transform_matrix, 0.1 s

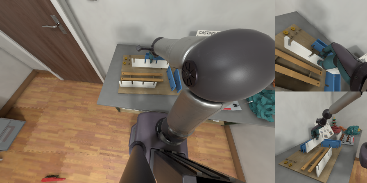R 514 138 170, 0 0 -100, 100 8 0, 3, tips 15 37 124, 23 55 126, 6 55 125, -10 42 56, -22 42 51. Base. Camera 3 164 671, 44 6 -90, 14 -99 0
matrix: -0.081 0.997 0.004 0.514 0.997 0.081 0.001 0.138 0.000 0.004 -1.000 0.170; gripper: 0.003; thumb: 0.015 0.037 0.124; index: 0.023 0.055 0.126; middle: 0.006 0.055 0.125; ring: -0.010 0.042 0.056; little: -0.022 0.042 0.051
base: 0.000 0.000 0.000

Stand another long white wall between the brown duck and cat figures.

matrix: -0.090 0.996 0.004 0.492 0.996 0.091 -0.010 0.054 -0.010 0.004 -1.000 0.199; gripper: 0.000; thumb: 0.016 0.050 0.120; index: 0.023 0.047 0.123; middle: 0.006 0.048 0.122; ring: -0.010 0.044 0.055; little: -0.021 0.041 0.051
base: 0.000 0.000 0.001
